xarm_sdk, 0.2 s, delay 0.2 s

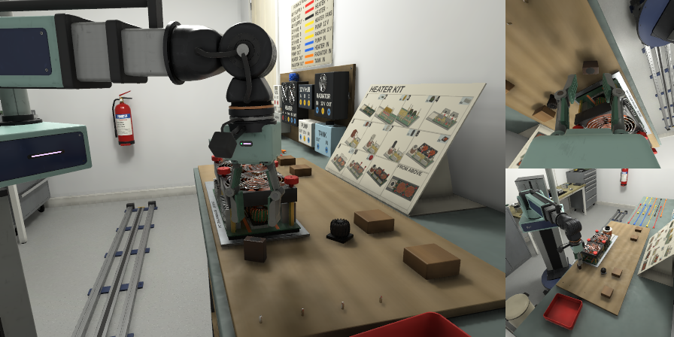R 545 246 90, 0 0 -100, -96 -27 -1, 44. Base. Camera 829 -141 276, -58 78 -24, 81 59 -3
arm.set_servo_cartesian([545.3, 246.5, 89.8, -179.7, 0.2, -74.1])
arm.set_gripper_position(393)
base.move(0.0, 0.0, 0.0)

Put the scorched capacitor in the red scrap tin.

arm.set_servo_cartesian([544.1, 244.4, 82.1, -180.0, -0.1, -73.3])
